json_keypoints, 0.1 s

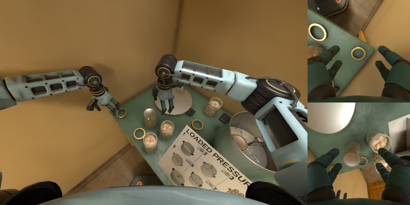R 460 -43 222, 0 0 -100, -93 -36 -1, 79, tips 18 -48 131, 19 47 131, -19 47 131, -19 -47 131. L 468 249 169, -1 0 -100, 31 95 0, 78, tips 19 47 131, 19 -47 131, -19 -46 131, -19 47 131. Base. Head 0 53. Camera 129 1 680, 60 0 -80, 0 -100 0
{"right": {"points": [459.5, -43.1, 342.3, 505.9, -25.0, 222.6, 414.0, -60.5, 222.1], "thumb": [18.5, -47.5, 131.4], "index": [18.6, 47.3, 131.3], "middle": [-18.6, 47.2, 131.2], "ring": [-18.6, -47.1, 131.3]}, "left": {"points": [469.9, 248.9, 288.9, 483.5, 295.3, 168.7, 453.5, 202.5, 169.1], "thumb": [18.9, 47.1, 131.2], "index": [18.6, -46.6, 131.0], "middle": [-18.6, -46.5, 130.9], "ring": [-18.6, 46.7, 131.2]}, "base": [0.0, 0.0, 0.000], "head": [0.001, 0.924]}

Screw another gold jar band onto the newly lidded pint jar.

{"right": {"points": [460.7, -97.2, 349.4, 506.3, -79.7, 229.1, 413.8, -115.5, 229.7], "thumb": [18.5, -48.0, 131.4], "index": [18.6, 47.7, 131.2], "middle": [-18.6, 46.8, 131.2], "ring": [-18.6, -46.8, 131.2]}, "left": {"points": [510.2, 234.0, 232.4, 505.3, 282.4, 112.3, 515.2, 185.1, 112.5], "thumb": [18.9, 47.3, 131.2], "index": [18.6, -46.9, 130.9], "middle": [-18.6, -46.8, 130.8], "ring": [-18.6, 46.7, 131.1]}, "base": [-0.1, -0.1, 0.000], "head": [-0.001, 0.924]}
